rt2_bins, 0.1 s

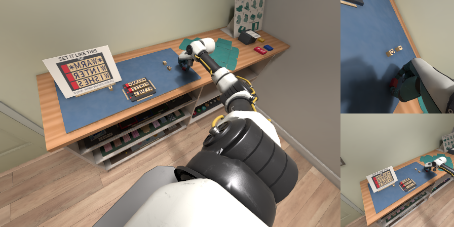R 483 -668 31, 4 -26 -97, 99 13 0, 10, tips 15 30 124, 15 67 125, 7 43 74, -10 40 66, -21 39 59. Base. Head -47 52. Camera 90 -61 567, 34 -45 -83, -73 -68 7

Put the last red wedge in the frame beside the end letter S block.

0 128 128 128 128 128 128 241 128 129 128 128 128 128 128 128 128 128 128 128 128 128 128 128 128 128 128 128
